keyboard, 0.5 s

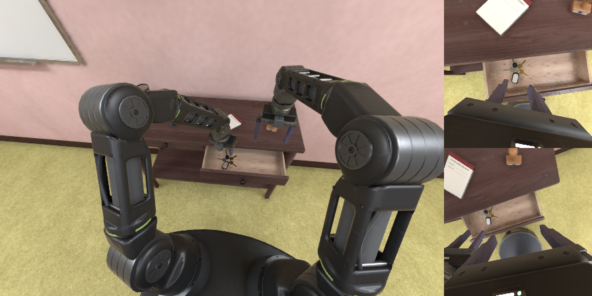R 199 543 470, 0 100 0, 98 0 -19, 110. L 16 675 500, 12 97 23, 90 0 -44, 50. Camera 1503, 0 79 61, 100 0 0

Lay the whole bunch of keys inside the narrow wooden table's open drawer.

esc
